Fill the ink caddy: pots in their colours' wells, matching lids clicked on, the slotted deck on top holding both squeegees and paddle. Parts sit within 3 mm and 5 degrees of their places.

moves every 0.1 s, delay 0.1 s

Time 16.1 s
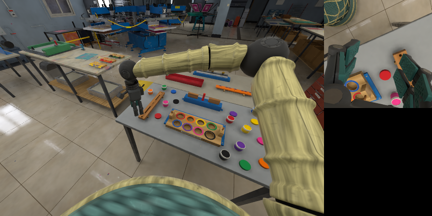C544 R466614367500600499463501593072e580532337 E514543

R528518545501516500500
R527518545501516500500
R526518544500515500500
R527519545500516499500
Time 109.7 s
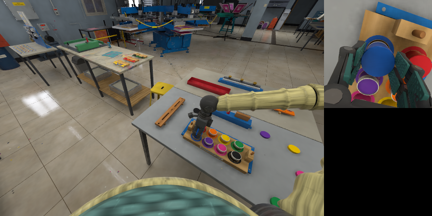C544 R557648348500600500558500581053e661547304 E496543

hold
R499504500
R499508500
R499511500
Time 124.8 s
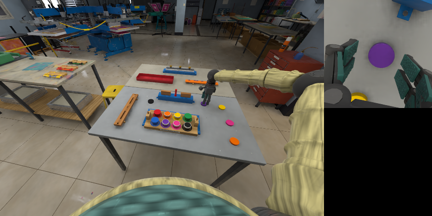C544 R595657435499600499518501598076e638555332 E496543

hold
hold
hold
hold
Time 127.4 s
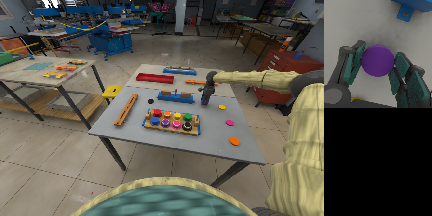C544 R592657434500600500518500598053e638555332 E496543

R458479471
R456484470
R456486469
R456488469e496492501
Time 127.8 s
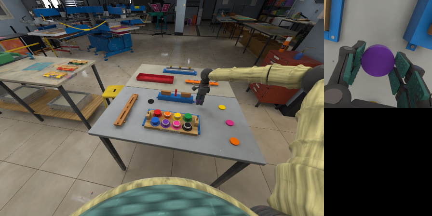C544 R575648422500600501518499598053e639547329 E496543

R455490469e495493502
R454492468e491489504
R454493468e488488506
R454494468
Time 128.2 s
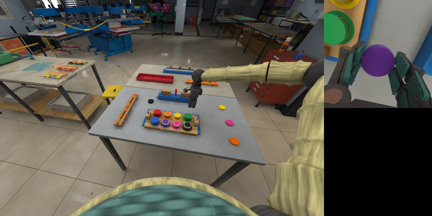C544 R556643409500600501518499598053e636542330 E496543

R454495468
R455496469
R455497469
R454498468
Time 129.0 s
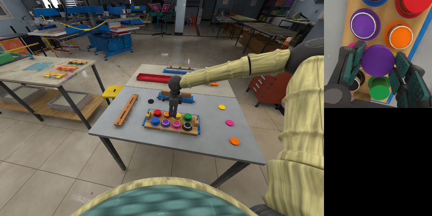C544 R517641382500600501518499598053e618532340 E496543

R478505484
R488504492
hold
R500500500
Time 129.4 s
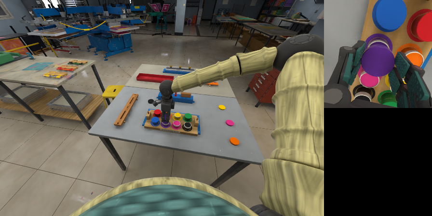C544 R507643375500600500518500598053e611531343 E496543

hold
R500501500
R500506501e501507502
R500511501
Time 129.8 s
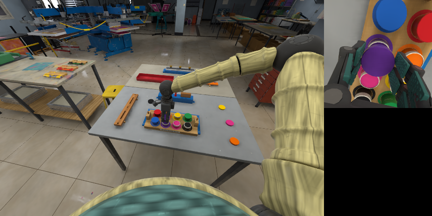C544 R507643375500600500518500598053e611532343 E496543

R500515501
R499517500
R499517500
R500516500
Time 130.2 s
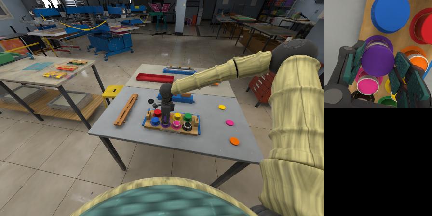C544 R507649375500600500518500598053e610535345 E496543

R500515500
R500513500
R500511500
R500509500
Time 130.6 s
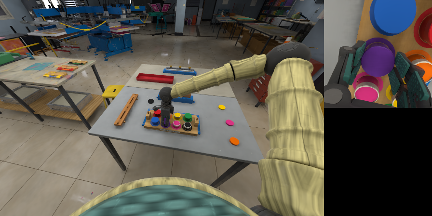C544 R507653375500600500518500598053e609538347 E496543

R500500500
R500489499
R500484499
R500484499
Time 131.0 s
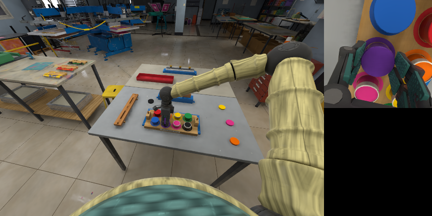C544 R507652375500600500518500598053e609536346 E496543

R500492499
hold
hold
R499499500
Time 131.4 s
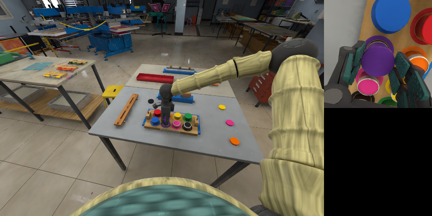C544 R507648375500600500518500598053e610534345 E496543

hold
R499499500
R499499500
hold
hold
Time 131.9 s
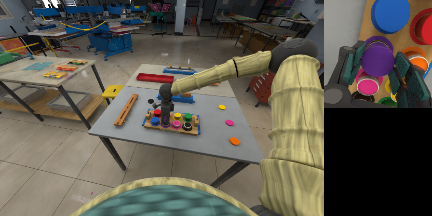C544 R507648375500600500518500598053e610534345 E496543

hold
R500504500
R500509500
R500512500
R500511500
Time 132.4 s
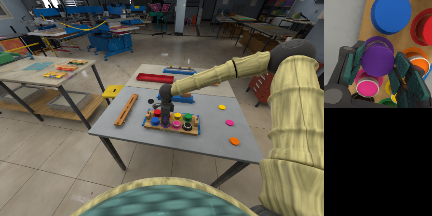C544 R507650375500600500518500598053e609535346 E496543

R500507500
R499504500500500500513
hold
hold
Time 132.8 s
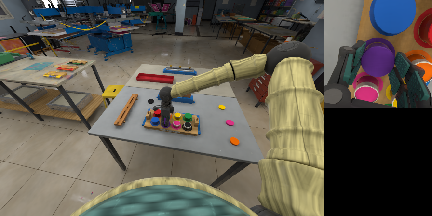C544 R507653375500600500518500598058e608537347 E496543

hold
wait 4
R501500500
hold
hold
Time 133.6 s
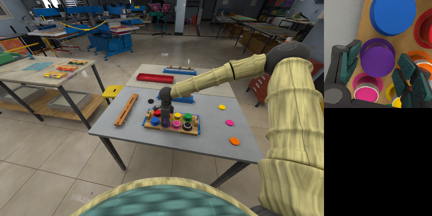C544 R507654375500600500518500598066e609537347 E496543

hold
R499489500
R498479502
R494478512
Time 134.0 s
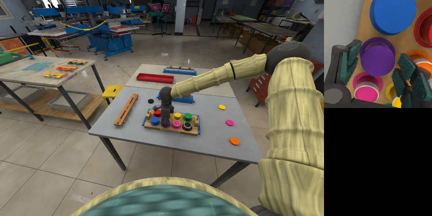C544 R507652375500600500518500598066e609536346 E496543

R489484524500500500510
R482490538
R479494546
R478498547
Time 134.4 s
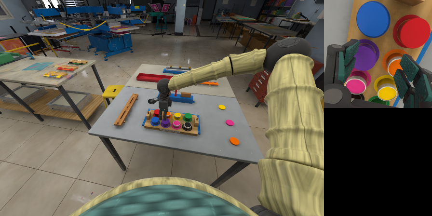C544 R502644385500600500518500598076e605534347 E496543

R477499548
R477501549
R478503549
R478505548
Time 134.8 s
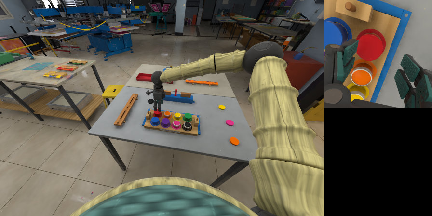C544 R493644406500600499518501598076e591539354 E496543

R478505549
R478508548
R478511548
R479516545
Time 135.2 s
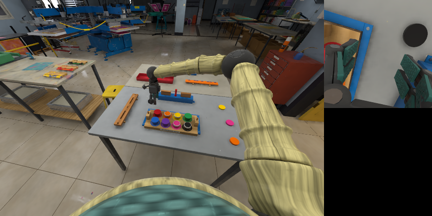C544 R484646427500600499518501598076e575548360 E496543

R481520541
R487521529
R492519516
R497512506
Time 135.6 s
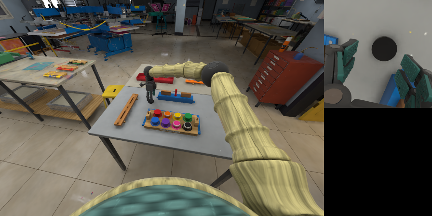C544 R476654443500600499518501598076e559560363 E496543

hold
hold
R500500500
R500501501
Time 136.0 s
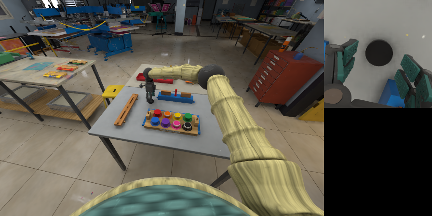C544 R475657445500600500518500598076e557563364 E496543

R499506501
R499512501
R499515501
R500515501
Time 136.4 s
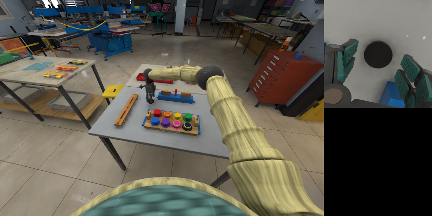C544 R475660446500600500518500598076e556565364 E496543

R500512500
R500510499
hold
R500502500
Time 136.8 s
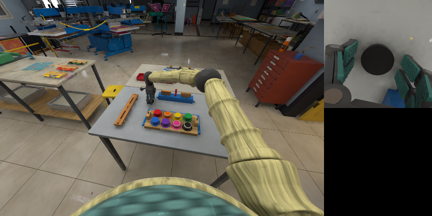C544 R475665446500600500518500598076e555568364 E496543

hold
R500500500500500500469
hold
hold
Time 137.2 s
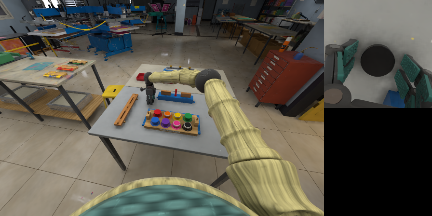C544 R475666446500600500518500598075e555568364 E496543

hold
hold
hold
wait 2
R502489498
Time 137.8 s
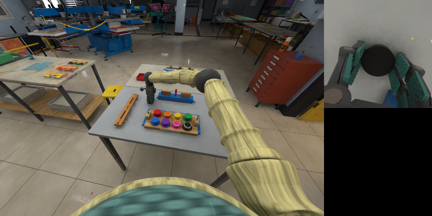C544 R475666446500600500518500598053e555568365 E496543

R505476493
R515469483
R525470472
R532475466
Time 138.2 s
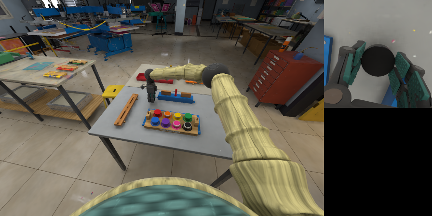C544 R479656441500600501518499598053e561561364 E496543

R534480463
R533484462
R533485461
R535486461
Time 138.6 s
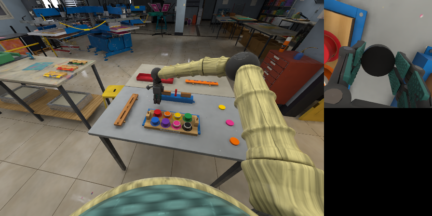C544 R494648425500600501518499598053e582549359 E496543

R536488461
R536490460
R535491460
R535492460
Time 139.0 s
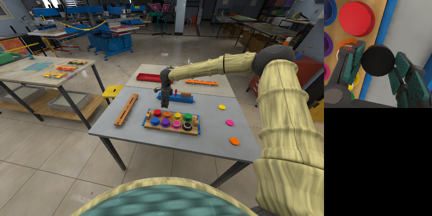C544 R509643408499600501518499598053e602540350 E496543

R536493460
R536494460
R536495461
R536497461
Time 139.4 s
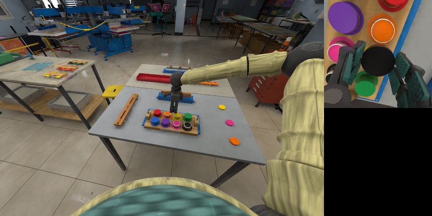C544 R524640391499600501518499598053e620536340 E496543

R536498460
R535500461
R532503463
R525508472
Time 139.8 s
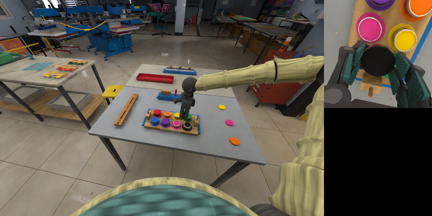C544 R539639375499600501518499598053e637535326 E496543

R516510482
R508507492
hold
hold
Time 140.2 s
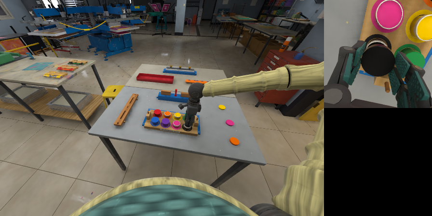C544 R545643368500600500518500598053e645537320 E496543

hold
R500506499
R500513499
R499516499e500510505
R499517499
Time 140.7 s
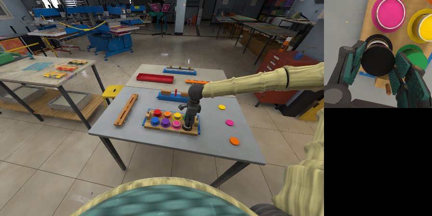C544 R546645368500600500518500598053e645538320 E496543

R500517499
R500515500
R499515500
R499514500
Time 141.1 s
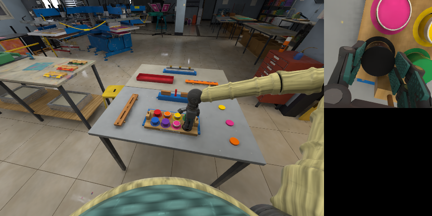C544 R545653368500600500518500598053e644542323 E496543

R500511499
R500510499
R500500499
R500490499
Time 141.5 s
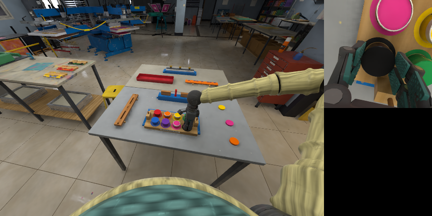C544 R545654368500600501518499598053e644542324 E496543

R500484500
R499484499
R499492499
R499497501
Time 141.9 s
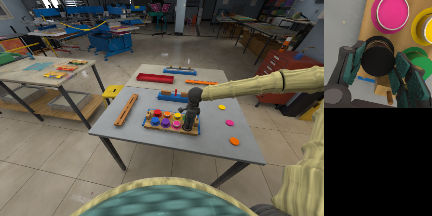C544 R545649368500600500518500598053e645540322 E496543

R500499501
hold
hold
hold
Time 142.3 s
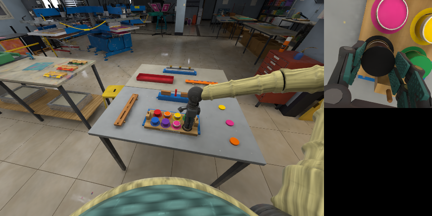C544 R545648368500600500518500598053e645540321 E496543

hold
R500504500
R500509499
R499511500
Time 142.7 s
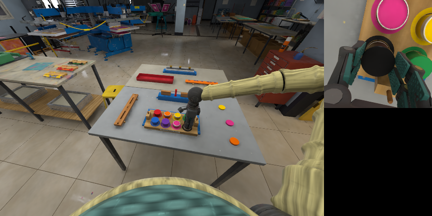C544 R546650368500600500518500598053e645540322 E496543

R499511500
R499508500
R500504499500500500512
hold
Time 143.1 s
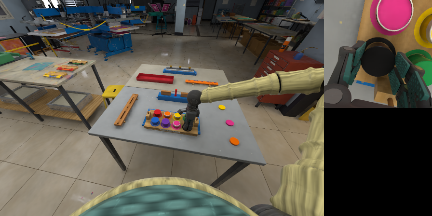C544 R545654368500600500518500598053e644542323 E496543

hold
hold
hold
hold
R499486500
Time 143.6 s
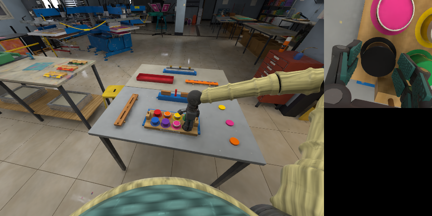C544 R546654368500600500518500598066e644542323 E496543

R502472499500500500510
R511467495e517492479
R523471491
R537480487
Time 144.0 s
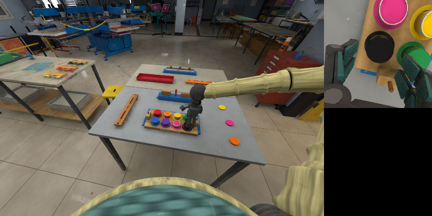C544 R549643366500600500518500598075e648539318 E496543

R548488485
R552496482
R552501482
R552506482
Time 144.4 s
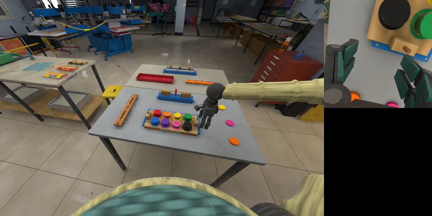C544 R569638360499600500518500598075e663543299 E496543

R552510482
R552512482
R552513482
R551516482
